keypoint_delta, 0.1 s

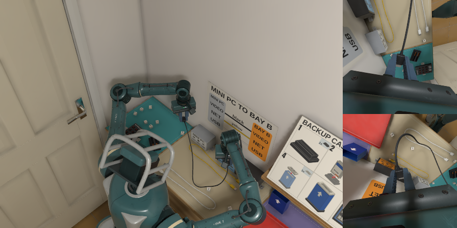R 212 1394 952, 5 99 12, -100 4 7, 18. L 22 1407 1228, 0 100 0, -97 0 -25, 18. Base. Camera 2500, -2 75 67, 100 3 0

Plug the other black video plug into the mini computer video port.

R498499480488501502523499504 L482493493518500507484500492 B500500500
